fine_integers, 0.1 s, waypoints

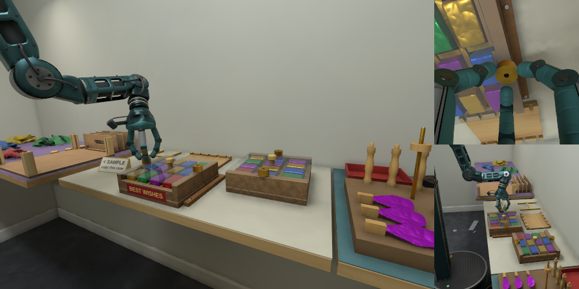R 383 -140 91, 3 -1 -100, 73 68 1, 30, tips 0 -23 152, 20 12 153, -20 12 152. Base. Camera -111 -645 261, 88 42 -21, 42 -91 -4
38303,-14022,9070,12492,28515,17,3035,0,-2335,15244,2036,1175,15254,-2040,1178,15234,0,0,0

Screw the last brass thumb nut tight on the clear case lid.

38246,-14023,9680,12402,28218,127,4316,0,-3238,15244,2835,1646,15257,-2831,1644,15234,-5,0,0
